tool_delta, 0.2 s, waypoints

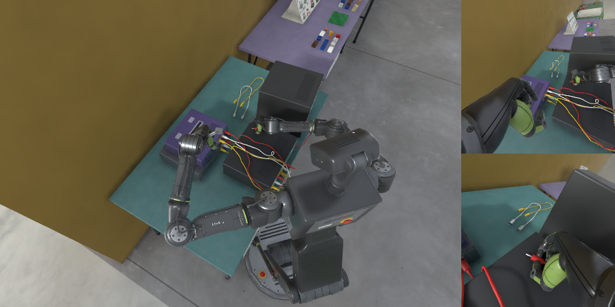R 146 1273 912, -28 96 4, 15 0 99, 1, tips 18 34 106, 19 56 108, 6 45 63, -10 42 56, -22 41 51. L -70 973 637, 41 91 10, 26 0 -97, 11, tips 18 -29 106, 17 -65 107, 6 -43 74, -10 -40 66, -21 -39 60. Base. Camera 1391, 0 86 51, 100 0 0

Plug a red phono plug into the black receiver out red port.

R503501492500500500499t500510495i501490494m500500500r500502499l500500500 L500500500500500500501t500500500i500500500m500500500r500500499l500500500
